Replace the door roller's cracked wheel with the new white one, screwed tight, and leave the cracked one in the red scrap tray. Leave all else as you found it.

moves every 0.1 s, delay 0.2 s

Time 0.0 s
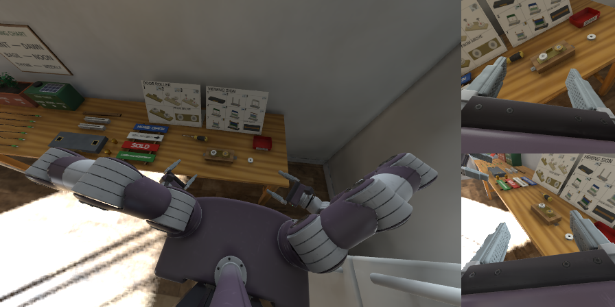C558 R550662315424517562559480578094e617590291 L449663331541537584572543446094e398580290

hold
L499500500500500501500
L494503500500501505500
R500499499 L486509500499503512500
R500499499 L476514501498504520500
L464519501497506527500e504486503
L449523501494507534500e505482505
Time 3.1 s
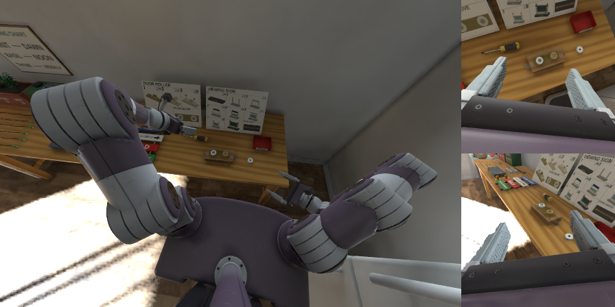C558 R550663315424517562559480578094e617590291 L452625366537576553581501441094e452534288

hold
hold
hold
hold
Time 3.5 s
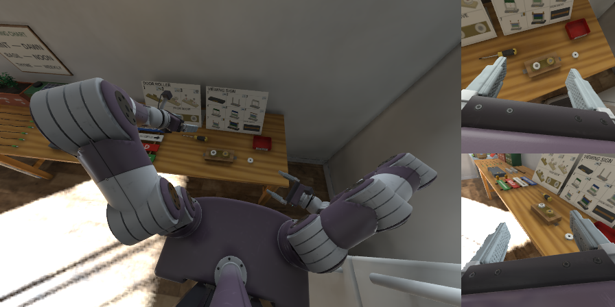C558 R550663315424517562559480578094e617590291 L453624366539575553581500441094e452534288

hold
L499499498
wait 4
R501501501500501499500
R503504505500502496500
R506507510500503493500
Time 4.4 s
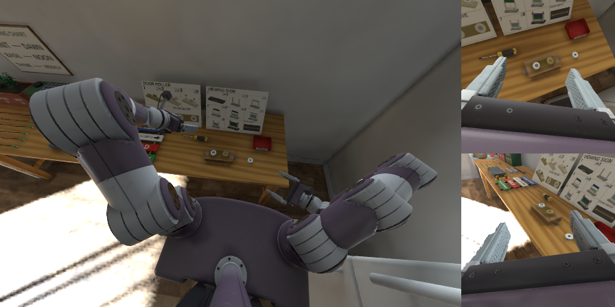C558 R550663315424517562559480578094e617590291 L453624366539575553581500441094e452534288

R509510514500505490500
R512513517500506487500
R516515520500508484500e486489508 Le500499500
R520516523500509481500e483487510
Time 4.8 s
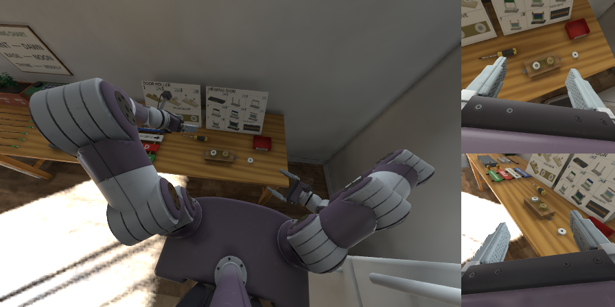C558 R553667320430526567561473574094e614588295 L453624366539575553581500441094e452534288

R524516524500509479500e481486510 Le500499500
R529515525499510477500e479485511
R533513525499512474500e475484511 Le500499500
R536509524499512472500e472483510 Le500498500
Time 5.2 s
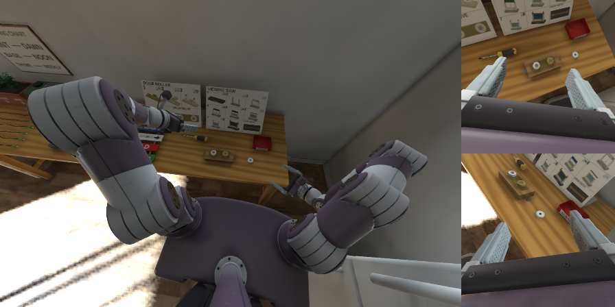C558 R563674330449544574560455567094e606582299 L453623366539575553581500441094e452533288

R538505523498513471500e470483509 Le500498501
R540501520498514471500e467483508 Le499498501
R540495516497514471500
R540492510495515472500
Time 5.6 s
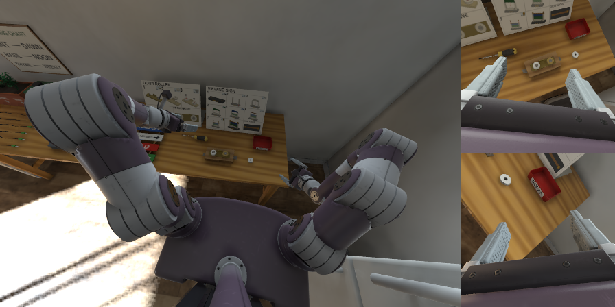C558 R579677341485559579548434558094e593575303 L453623366539575553581500441094e452533289

R539492501492516474500
R538495490486518478500
R534501479480519484500
R523506470477520493500
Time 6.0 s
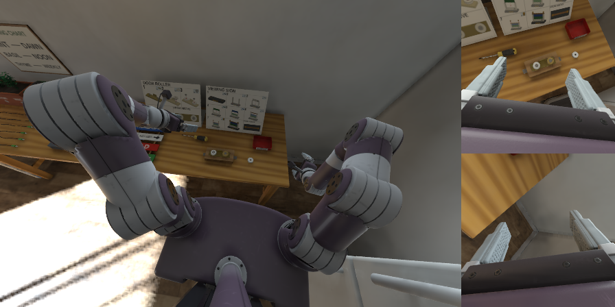C559 R597675344526564572531424557094e582568306 L453623366539575553581500441094e452532289

R507508467478520502500
R490508470480518510500
R474507478484516517500
R459505489490513524500
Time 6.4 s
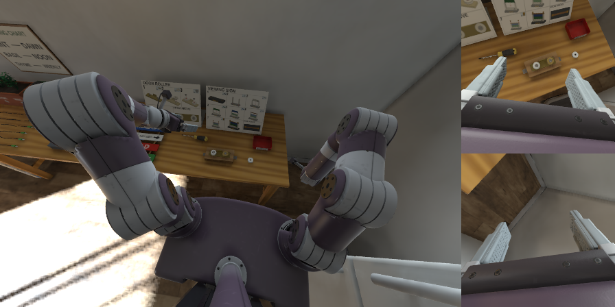C559 R604678332545581538545442568094e575561307 L453623366539575553581500441094e452532289

R447500502496510529500
R442493514501506531500
R442485523505503531500e491498477 Le501504497
R444476528508502531500
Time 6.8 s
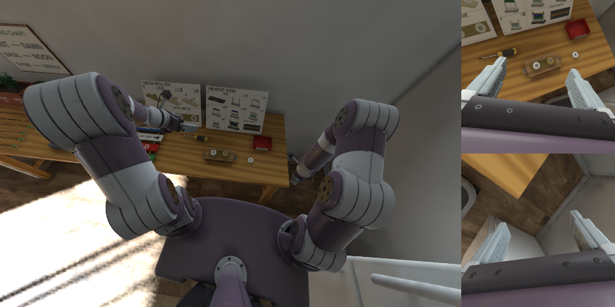C559 R584679331517596523572472563094e569556303 L453623366539575553581500441094e452532289

R437467536512501534500e484507454
R434465537514499536500
R449463536513497531500
R462467534513497527500
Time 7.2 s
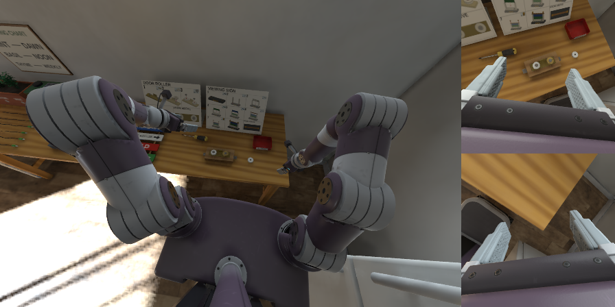C559 R565670343488592538580487558094e568548306 L453623366539575553581500441094e452533289

R476473525509497520500
R487478516504498514500
R494486508500498510500e502501503 L500499497e509522480
R498493504497498507500
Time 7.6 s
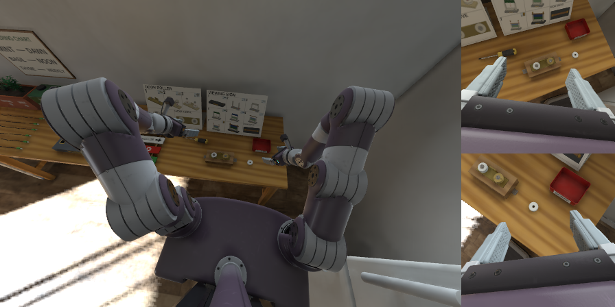C559 R552667354465575556581494558094e571555314 L453633365539575553581500441094e449537294

Re502501500 Le513529473
Re500501497 Le514531471
Re498503495 Le515534469
Re498501495 Le515533468
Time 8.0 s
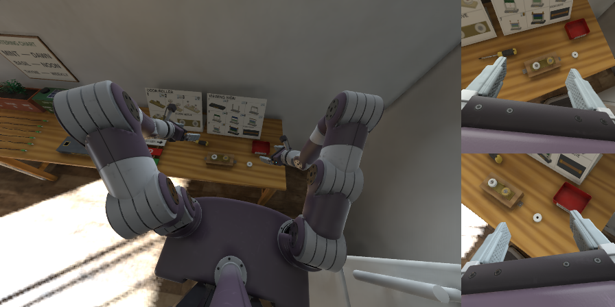C559 R551670356462572558581496559094e572560316 L453638365539575553581500441094e449540296

Re498501495 Le515533469
Re498502495 Le515533469
Re498502495 Le503505494
Re500500501 Le503506494
